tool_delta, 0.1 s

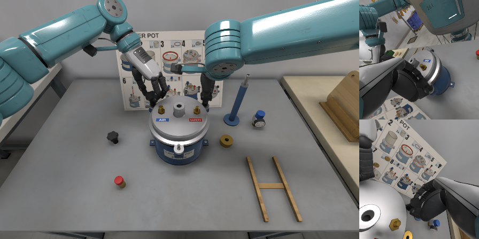R 82 333 380, -1 100 0, 21 1 98, 26, tips 15 26 124, 24 66 125, 3 66 125. L -87 335 379, 1 100 0, -85 0 53, 26, tips 17 -25 124, 22 -67 125, 3 -66 125. Base. Head 0 50. Camera 1279, 0 77 64, 100 0 0

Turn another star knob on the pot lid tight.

R499502500499499544485t506539483i496476490m501486494 L499501500499501544485t504462484i498526489m501512495 B500500500
